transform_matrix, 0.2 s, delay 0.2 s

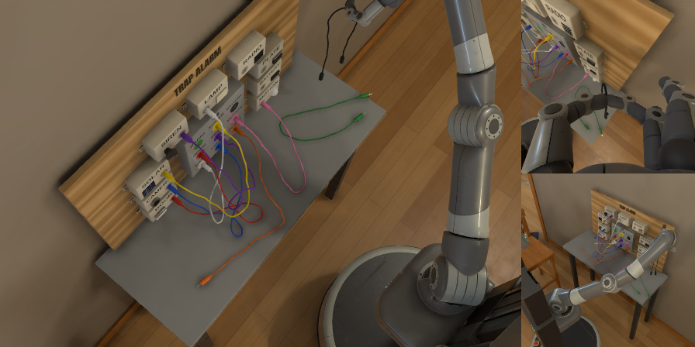R 708 -234 405, 52 42 -74, 66 -75 3, 0, tips 0 -12 158, 30 94 177, 0 6 161, -30 94 176. Base. Camera 234 574 1490, 26 -28 -92, -70 -71 3
matrix: 0.542 0.659 0.521 0.708 0.505 -0.751 0.425 -0.234 0.672 0.033 -0.740 0.405; gripper: 0.000; thumb: 0.000 -0.012 0.158; index: 0.030 0.094 0.177; middle: 0.000 0.006 0.161; ring: -0.030 0.094 0.176
base: 0.000 0.000 0.000

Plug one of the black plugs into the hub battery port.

matrix: 0.542 0.659 0.521 0.708 0.506 -0.751 0.425 -0.235 0.672 0.033 -0.740 0.404; thumb: 0.000 -0.007 0.155; index: 0.030 0.095 0.177; middle: 0.000 -0.002 0.156
